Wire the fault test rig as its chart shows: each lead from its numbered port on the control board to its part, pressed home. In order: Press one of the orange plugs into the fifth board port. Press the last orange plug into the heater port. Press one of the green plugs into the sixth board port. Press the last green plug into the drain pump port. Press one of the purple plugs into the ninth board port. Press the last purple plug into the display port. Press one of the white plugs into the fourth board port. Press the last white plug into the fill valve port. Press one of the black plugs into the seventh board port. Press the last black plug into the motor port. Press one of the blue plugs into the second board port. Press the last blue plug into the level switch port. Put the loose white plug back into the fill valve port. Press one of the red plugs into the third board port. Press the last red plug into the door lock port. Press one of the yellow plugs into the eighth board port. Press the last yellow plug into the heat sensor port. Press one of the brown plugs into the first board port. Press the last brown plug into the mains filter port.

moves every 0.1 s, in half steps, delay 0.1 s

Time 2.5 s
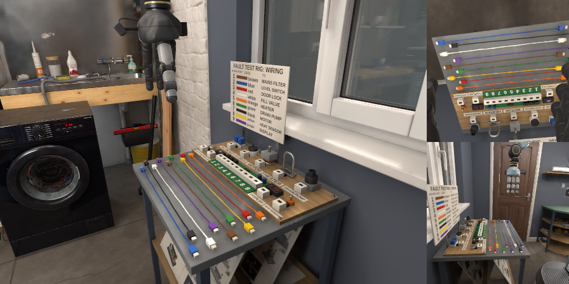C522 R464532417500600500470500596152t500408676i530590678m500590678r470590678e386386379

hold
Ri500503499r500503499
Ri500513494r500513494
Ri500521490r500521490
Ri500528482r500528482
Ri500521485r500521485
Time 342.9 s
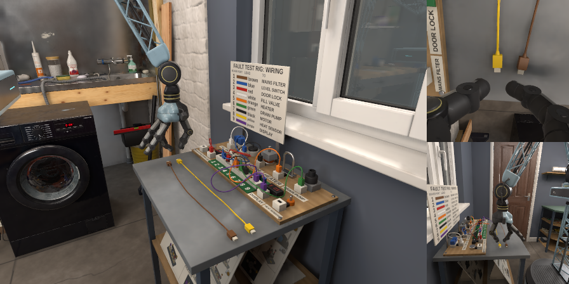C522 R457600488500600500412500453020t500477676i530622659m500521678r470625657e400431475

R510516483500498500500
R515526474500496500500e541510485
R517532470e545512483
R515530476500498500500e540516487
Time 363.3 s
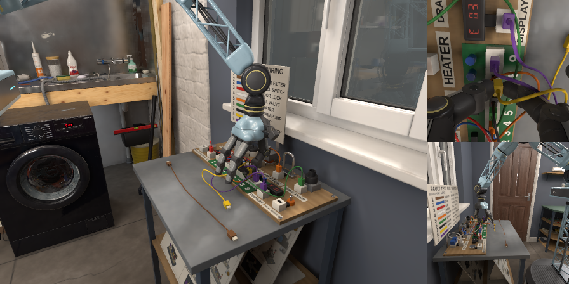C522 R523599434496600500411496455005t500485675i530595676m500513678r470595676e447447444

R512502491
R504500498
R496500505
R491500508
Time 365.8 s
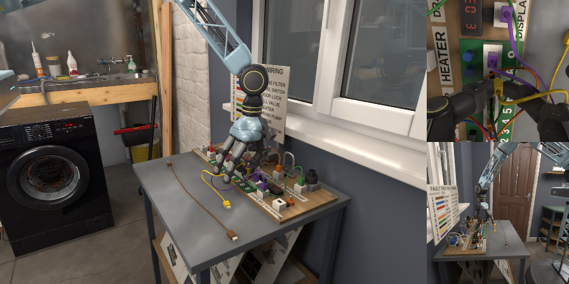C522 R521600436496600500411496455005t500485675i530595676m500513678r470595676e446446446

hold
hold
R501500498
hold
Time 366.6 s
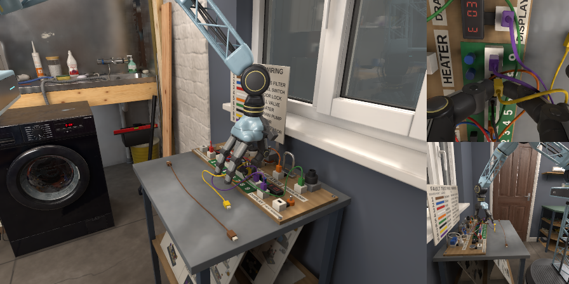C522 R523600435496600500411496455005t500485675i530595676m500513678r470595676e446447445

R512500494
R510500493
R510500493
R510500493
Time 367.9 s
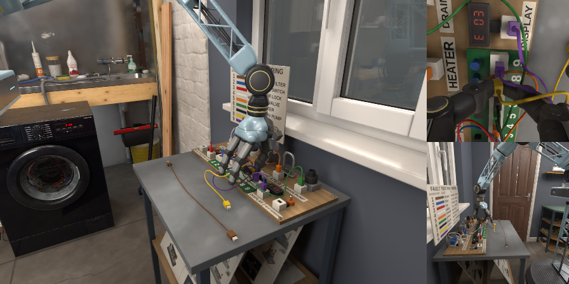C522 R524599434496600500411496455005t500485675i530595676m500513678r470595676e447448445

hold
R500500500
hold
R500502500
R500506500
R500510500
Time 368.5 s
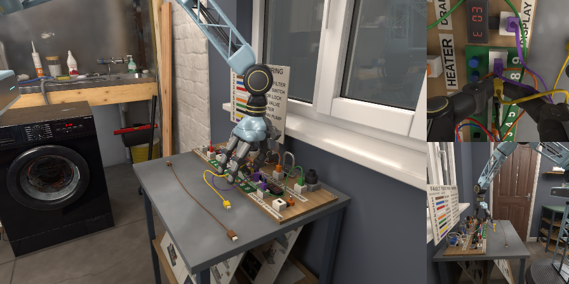C522 R524600435496600500411496455005t500485675i530595676m500513678r470595676e447448445

R500514500
R500518500
R500520500
R500522500
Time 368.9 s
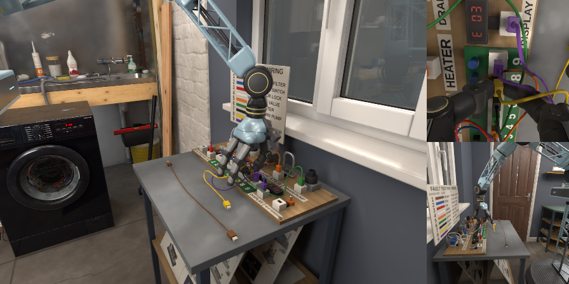C522 R524601435496600500411496455005t500485675i530595676m500514678r470595676e447449445

hold
R498514499
hold
hold
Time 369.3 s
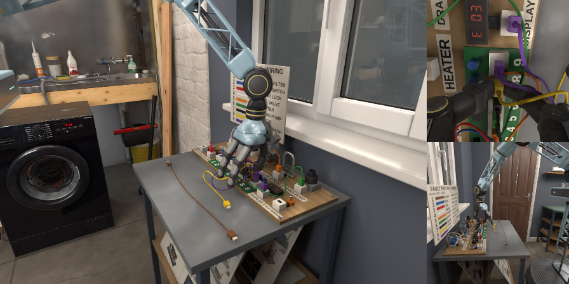C522 R524602435496600500411496455005t500486675i530595676m500514678r470595676e448450445

R500504500t500515494i500499500m500474488r500499501
R500498500t500513495m500477490
R500496500t500508497i500508496m500484493r500507497
Rt500498499i500520489m500498497r500517491
Rt500492501i500520489m500507500r500523486
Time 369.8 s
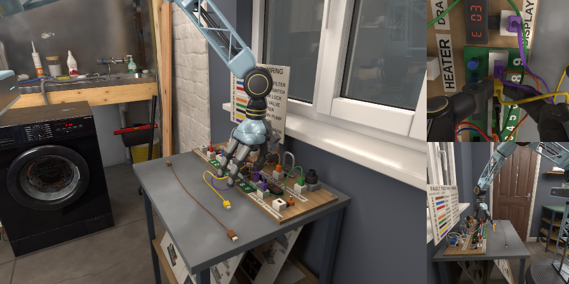C522 R524602435496600500411496455007t500484675i530601673m500514678r470601674e447449445

Rt500491500i500520487m500508500r500521486
Rt500491501i500515488m500509501r500515488
Rt500495500m500507500r500510492
Rt500498500m500505500
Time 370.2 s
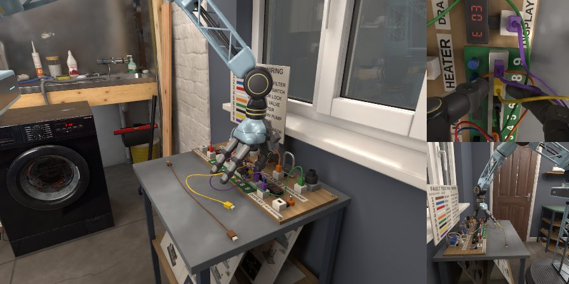C522 R524602435496600500411496455024t500475676i530622659m500523678r470622659e447449445

R500496500
R501478498t500501500
R501452498
R501424498m500499500
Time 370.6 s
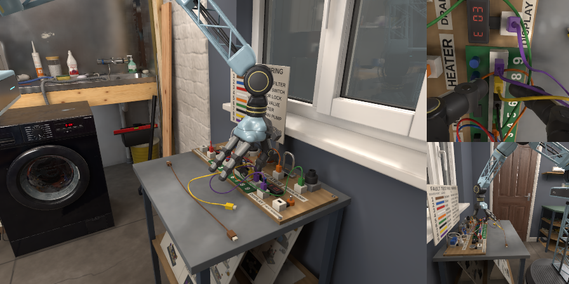C522 R524597435496600500411496455026t500475676i530624657m500525678r470625657e446446445

R500408500m500497500
R500406497e470436487
R493414492500502500500t500501500m500499500e471440486
R476444479t500499500
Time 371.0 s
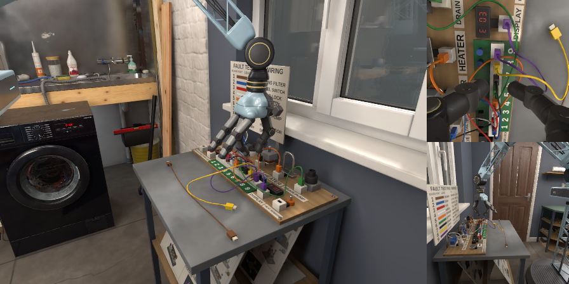C522 R524578434497600500411497455023t500476676i530624657m500523678r470625657e439433443

R456476465500502500500t500503499i500499502m500496499r500498502
R440508450500502497500t500501500i500501500m500499500r500499500
R430526440500504497500i500500501m500499500
R429548442t500503499i500495504m500496499r500498502
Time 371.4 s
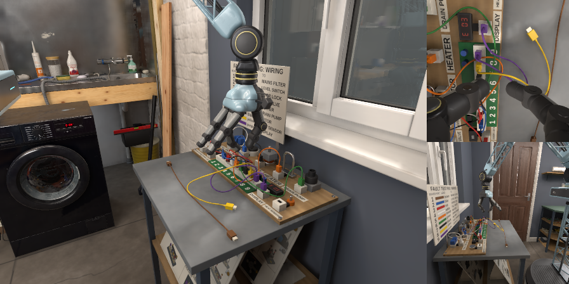C522 R512578424499600500410499457020t500477675i530625657m500521678r470622660e435425440

R437562451498502499500t500499500i500499500m500499500r500503497
R451578459t500503499i500498502m500495499r500503498
R461582469500502500500t500499501i500503497m500501501r500504496
R475570476r500504496
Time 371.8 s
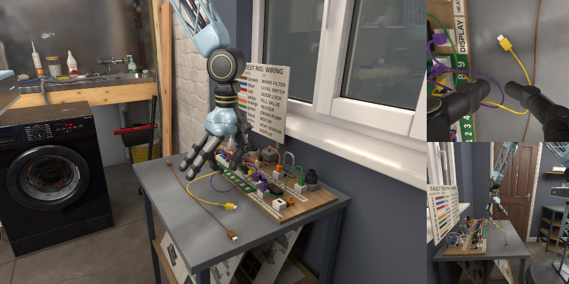C522 R501593416499600500409499458016t500478675i530624658m500518677r470622660e441428435

R482552484r500503497
R490526493
Ri500503497
Ri500503497
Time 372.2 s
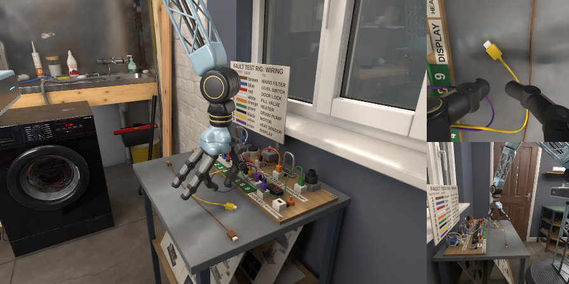C522 R499600414499600500409499459019t500477676i530618663m500520678r470625657e444431434

Ri500503497
Ri500503497
R502502497501492498500i500503497
R504504495501484498500e510496480
R504506491500476500500
R506508489500468500500
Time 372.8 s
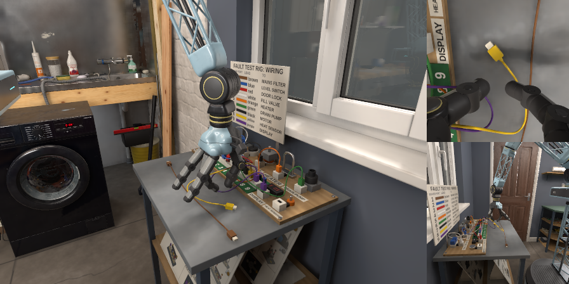C522 R499600413500600501412500452019t500477676i530616665m500520678r470625657e446431431

R506510489500466500500i500506495
R507510488500466500500
R506510489500466500500
R506510489500464500500i500505496
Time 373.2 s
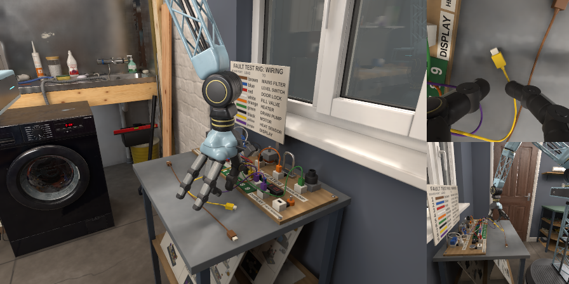C522 R501602410500600500427500431019t500477676i530618663m500520678r470625657e449432426

R507510488500464500500i500505496
R507510488500466500500i500505496
R506512489500468500500i500505496e512508484
R504514491501468498500e511510486
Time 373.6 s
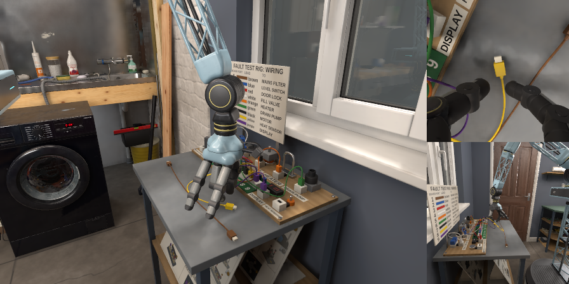C522 R502605408500600500447500415019t500477676i530622659m500520678r470625657e452433421

R506518492501474498500e513514490
R503522492500482500500e512518494
R502526497500490500500i500502498e512522501
R500526500e511522506
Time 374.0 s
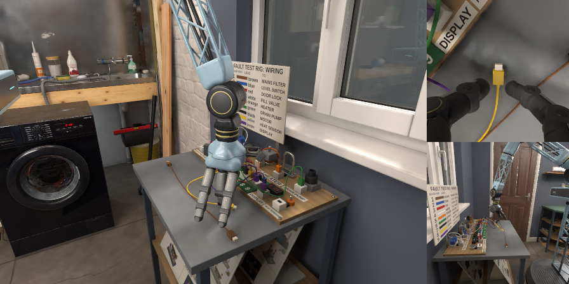C522 R503609406500600500463500407019t500477676i530623659m500520678r470625657e454437420

R500516500
hold
hold
Rt500503500i500502498m500497500
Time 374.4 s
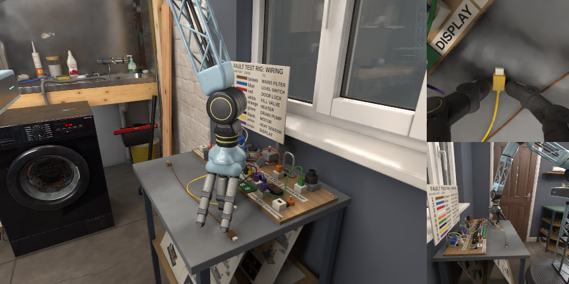C522 R503611407500600501464501407019t500478676i530623659m500520678r470625657e455438420

Rt500504500m500495500
hold
Rt500504500m500495500
Rt500501500m500499500
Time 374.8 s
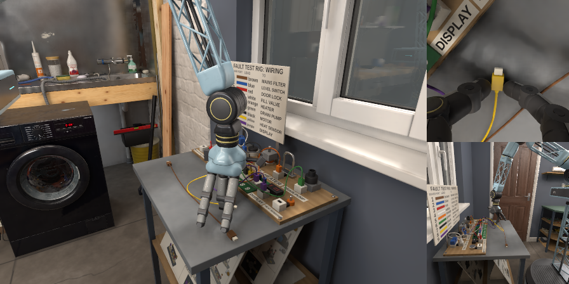C522 R503611407501600501463501407013t500479676i530622660m500516678r470625657e455438420

Rt500503499i500501499m500495498r500497503
Ri500498502m500495498r500493506
Rt500504499i500496504m500494498
Ri500495504r500492506
Ri500496503r500492506
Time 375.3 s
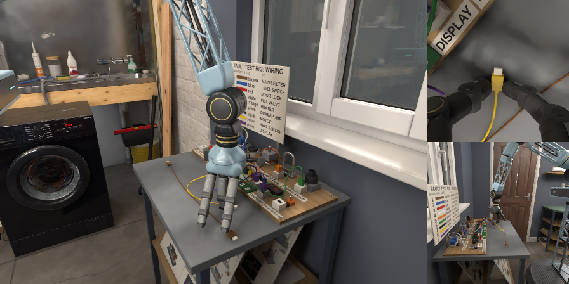C522 R503611407501600501463501407012t500480676i530619662m500515678r470619661e455438420

Ri500495503r500492506
R498492499i500495503r500492505
R498468499i500495503r500494504
R502442501499502502500i500493504
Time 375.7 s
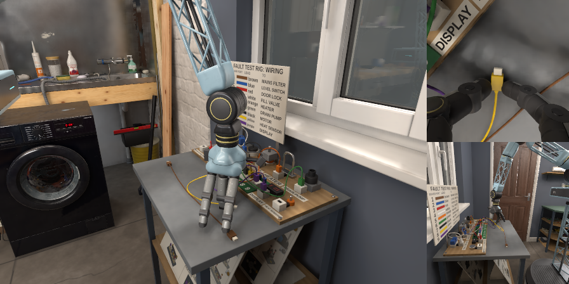C522 R503610406500600501463501407012t500480676i530612667m500515678r470609669e454436420

R506428499498508499500i500494504r500497502
R511436498500516500500
R519456494499526502500
R525474494499534502500
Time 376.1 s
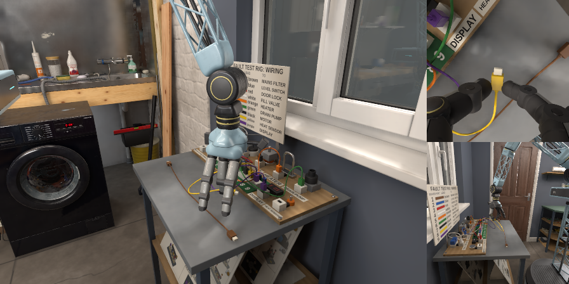C522 R505596406501600501456501410012t500480676i530606671m500515678r470606671e447428424

R525488494500538500500
R526494492500538500500
R526498489500538500500
R526500492500536500500
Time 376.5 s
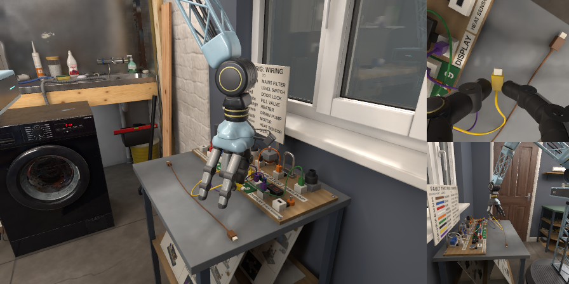C522 R510594404500600500433500426012t500480676i530606671m500515678r470606671e447431428

R525502494500536500500
R526502492498538499500
R526502492498538499500
R526502492500538500500
